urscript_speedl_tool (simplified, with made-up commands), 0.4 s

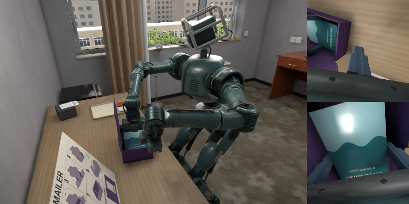R -118 592 786, -2 100 -2, 98 3 21, 108. L -27 489 592, -9 91 41, 17 42 -89, 0. Base. Camera 1437, -2 43 90, 100 4 0

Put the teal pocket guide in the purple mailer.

right: speedl(in_tool([-0.001, -0.001, 0.059, 0.00, 0.00, 0.00]), a=5)
right: rq_move(37)
left: speedl(in_tool([0.000, 0.000, 0.000, 0.00, 0.00, 0.00]), a=5)
left: rq_move(255)
set_base([0.000, 0.000, 0.000])
